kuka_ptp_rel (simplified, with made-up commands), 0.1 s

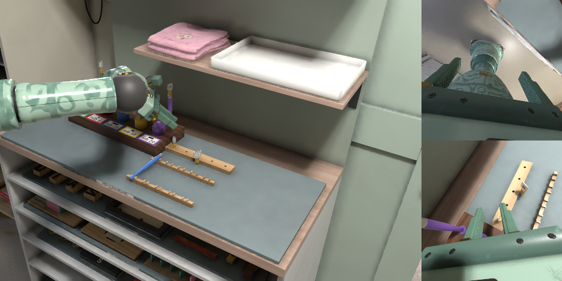R joints 100 68 -110 96 79 -111 -30, 496 -570 974, 14 -74 -66, -98 -19 1, 30. L joints 132 13 -87 100 164 -116 128, 349 -2 1213, 0 0 -100, 0 -100 0, 110. Torso joints 324. Base. Camera -634 -789 1609, 85 7 -52, 11 -99 5

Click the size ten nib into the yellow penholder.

R: PTP_REL {A1 -0.53, A2 -0.16, A3 0.04, A4 -0.91, A5 0.24, A6 0.71, A7 0.08}
